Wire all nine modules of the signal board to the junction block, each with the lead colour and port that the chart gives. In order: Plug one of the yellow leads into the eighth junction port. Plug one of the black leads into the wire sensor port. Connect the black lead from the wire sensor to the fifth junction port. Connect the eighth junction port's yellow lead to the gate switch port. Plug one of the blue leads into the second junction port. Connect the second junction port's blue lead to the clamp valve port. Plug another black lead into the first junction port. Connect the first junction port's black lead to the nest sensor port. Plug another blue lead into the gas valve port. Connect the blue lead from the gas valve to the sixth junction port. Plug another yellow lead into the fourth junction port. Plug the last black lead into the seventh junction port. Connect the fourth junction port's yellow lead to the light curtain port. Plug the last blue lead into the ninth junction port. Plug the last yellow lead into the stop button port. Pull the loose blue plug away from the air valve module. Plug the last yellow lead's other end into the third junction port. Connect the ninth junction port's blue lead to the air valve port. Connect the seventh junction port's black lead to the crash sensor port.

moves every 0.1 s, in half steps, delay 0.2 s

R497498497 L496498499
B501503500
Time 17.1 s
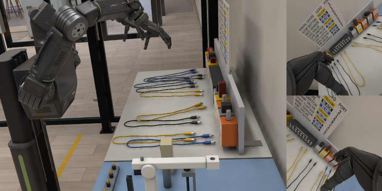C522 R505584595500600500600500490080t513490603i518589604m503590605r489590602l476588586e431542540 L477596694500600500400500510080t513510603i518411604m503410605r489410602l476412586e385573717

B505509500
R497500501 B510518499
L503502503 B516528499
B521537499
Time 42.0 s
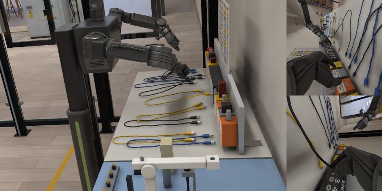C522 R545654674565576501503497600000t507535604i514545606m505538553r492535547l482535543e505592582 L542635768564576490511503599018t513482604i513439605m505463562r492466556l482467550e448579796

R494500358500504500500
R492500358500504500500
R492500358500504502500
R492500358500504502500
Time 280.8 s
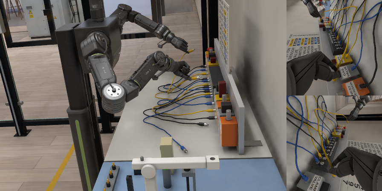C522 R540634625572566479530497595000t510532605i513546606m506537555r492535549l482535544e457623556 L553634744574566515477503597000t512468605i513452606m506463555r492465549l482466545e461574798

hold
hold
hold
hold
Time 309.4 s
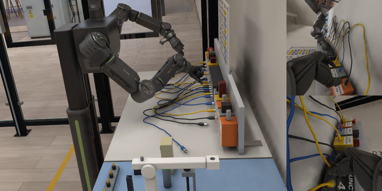C522 R564661684556578472548497587000t511530606i516539604m506538553r492536547l481535543e485642618 L548642764564576490512503599019t513482605i513438606m505464562r492466556l482468550e460574798

R495502489500450500500
R493500491500452500500i501488494
R495498493
R497496494502482500500
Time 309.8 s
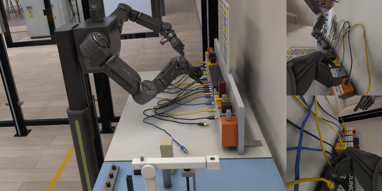C522 R563662683561578486526497597000t511531606i516539604m506538553r492536547l481535543e487640609 L549642764563577490512503599019t513482605i513438606m505464562r492466556l482468550e461574798

hold
hold
hold
hold
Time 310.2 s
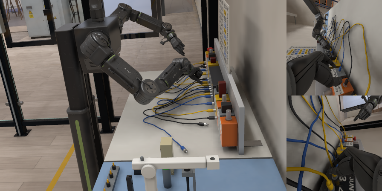C522 R562662683563578495512497599000t510531606i514540604m506538553r492536547l481535543e488637604 L549642764563577490512503599019t513482605i513438606m505464562r492466556l482468550e460574798

Rt504517494i502490496m500500501
Rt503506497i500501499m500499504r500500501l501500501
Rt503495499i498513501m500500505r500499504l501499505
Rt502491499i497517501m500499507r500497506l501498506
Rt500490500i497516501m500499506r500498506
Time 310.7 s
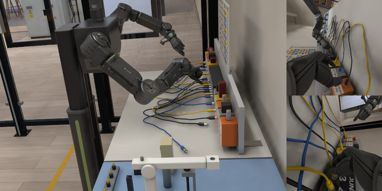C522 R562662682563578495512497599000t511531605i516541605m506538554r492536548l481535543e488637604 L549642764563577490512503599019t513482605i513438606m505464562r492466556l482468550e460574798

Rt500493500i499507500m500500502l500499503
Rt500498500m500500502r500501503
Ri500499500r500500501l500500501
R498500498i500499500r500500501
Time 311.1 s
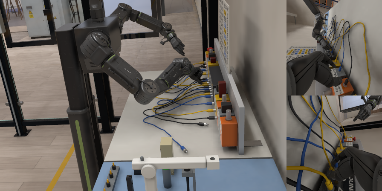C522 R563662683563578495512497599012t512523605i513557606m506536561r492533554l482532549e488637604 L549642764563577490512503599019t513482605i513438606m505464562r492466556l482468550e460574798

hold
R496500498
R494500499500500496500
R490500499
R490502499
